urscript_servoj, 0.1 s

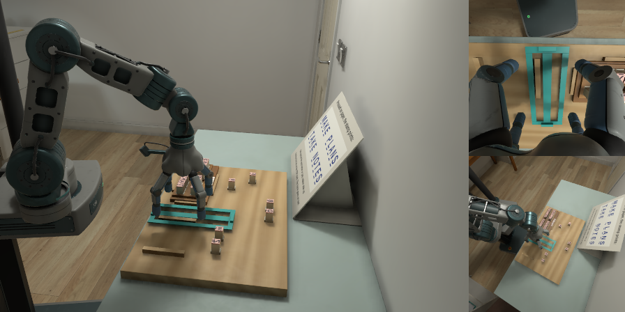R joints 75 -86 8 119 0 53 -20, 422 -95 82, 0 0 -100, 85 53 0, 141, tips 0 -80 158, 80 0 158, 0 79 158, -80 0 158. Torso joints 541. Base. Camera 427 -978 635, 13 89 -43, 99 -12 3
servoj([1.3045, -1.5069, 0.1454, 2.0684, -0.0002, 0.9250, -0.3538])
rq_move(31)
set_thumb([0.000, -0.080, 0.158])
set_index([0.080, 0.000, 0.158])
set_middle([0.000, 0.079, 0.158])
set_ring([-0.080, 0.000, 0.158])
set_torso([0.541])
set_base([0.000, 0.000, 0.0000])

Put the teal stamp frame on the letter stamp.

servoj([1.3036, -1.5060, 0.1794, 2.0927, -0.0002, 0.8667, -0.3537])
rq_move(28)
set_thumb([0.000, -0.081, 0.157])
set_index([0.081, 0.000, 0.157])
set_middle([0.000, 0.081, 0.157])
set_ring([-0.081, 0.000, 0.157])
